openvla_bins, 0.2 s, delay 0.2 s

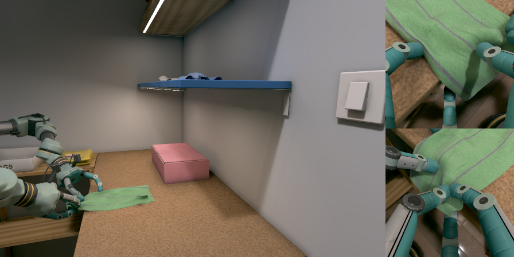R -371 241 750, 37 44 82, 64 52 -57, 0, tips 0 -6 149, 6 2 148, -8 6 150. L -369 243 849, 72 64 -27, -13 -25 -96, 73, tips 0 45 147, 38 -22 147, -38 -22 147. Base. Camera 385, 1 -99 -17

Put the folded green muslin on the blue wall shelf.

128 128 128 128 128 128 74 128 128 128 128 128 128 128 128 128 127 127 126 128 128 128 82 128 124 127 123 131 127 133 131 127 128 128 128
